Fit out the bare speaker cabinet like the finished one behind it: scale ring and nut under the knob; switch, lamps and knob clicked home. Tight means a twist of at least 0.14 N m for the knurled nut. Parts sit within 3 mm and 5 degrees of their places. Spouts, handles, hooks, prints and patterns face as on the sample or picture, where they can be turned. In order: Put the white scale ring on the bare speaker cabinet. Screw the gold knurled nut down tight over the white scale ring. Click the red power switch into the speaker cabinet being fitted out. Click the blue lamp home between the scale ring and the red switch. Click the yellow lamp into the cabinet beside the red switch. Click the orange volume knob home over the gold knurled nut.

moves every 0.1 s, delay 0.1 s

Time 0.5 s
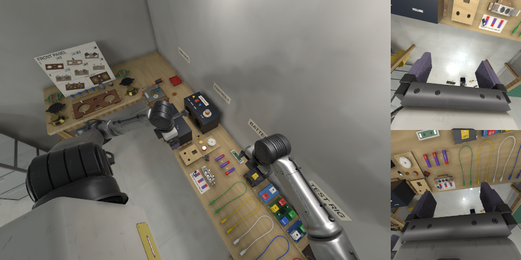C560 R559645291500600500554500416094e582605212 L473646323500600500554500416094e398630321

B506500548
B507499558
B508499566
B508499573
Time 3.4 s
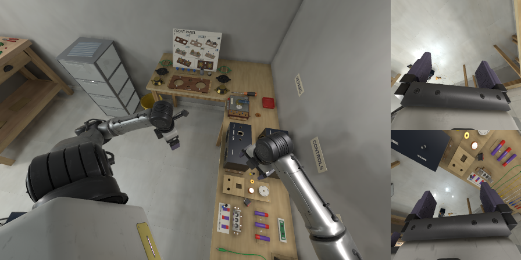C560 R559642291500600500554500416094e582603214 L473646323500600500554500416094e397629320

Re502508502 L500514500e500515500
Re502509502 L500516500e500516500
Re502509502 L500517500e500518500
Re502509503 L500519500e500519500
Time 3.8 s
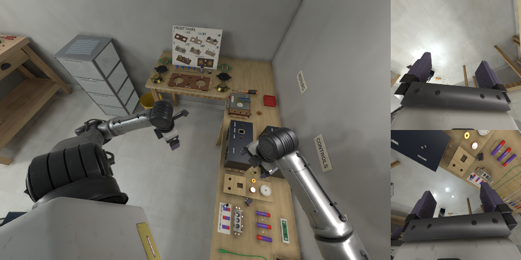C560 R559635291500600500554500416094e583600214 L473646323500600500554500416094e397629320

Re502510503 L500520500e500520500
Re502510503 L500521500e500520500
Re502510503 L500522500e500521500
Re502510503 L500523500e500522500
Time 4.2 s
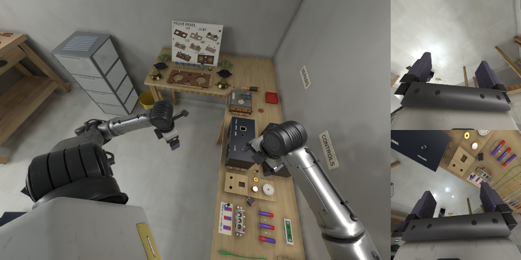C560 R559627292500600500554500416094e584596215 L473646323500600500554500416094e397629320

Re502510503 L500523500e500522500
Re501510503 L500523500e499522499
Re501510503 L500523500e499521499
Re501509503 L500523500e499521499
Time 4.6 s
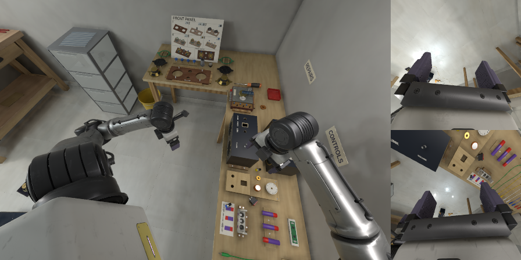C560 R559618292500600500554500416094e585591216 L473647323500600500554500416094e397629320

Re501509503 L500523500e500521499
Re501510503 L500521500e500521500
Re500509504 L500521500e500521500
Re500509504 L500520500e500521500
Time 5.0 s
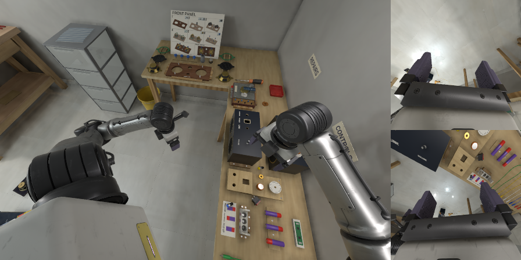C560 R559609291500600500554500416094e585587218 L473648323500600500554500416094e396629319

Re500509504 L500520500e500521500
Re500509503 L500519500e501521501
Re500509503 L500518500e501521502
Re500509503 L500517500e502521503
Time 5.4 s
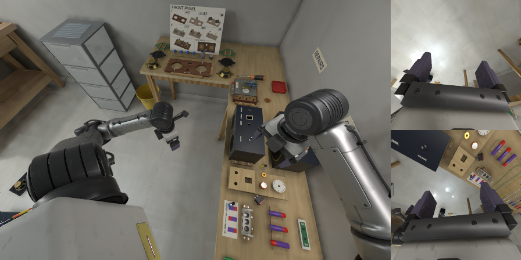C560 R559600292500600500554500416094e585582219 L473647323500600500554500416094e396629319

Re499508503 L500515500e502519502
Re499506502 L500513500e501515501
R500501500e499505502 L500512500e500511500
Re500504501 L500510500e500509499
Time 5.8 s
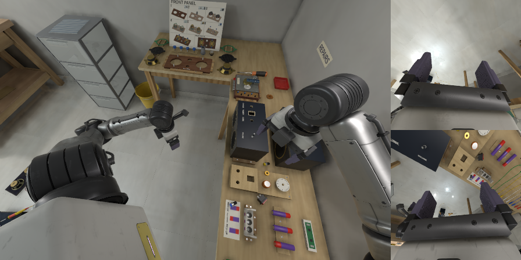C560 R559593292500600500554500416094e585578220 L473645323500600500554500416094e397630320

Re500503501 L500508500e500508499
L500506500e500506500
L500504500
hold
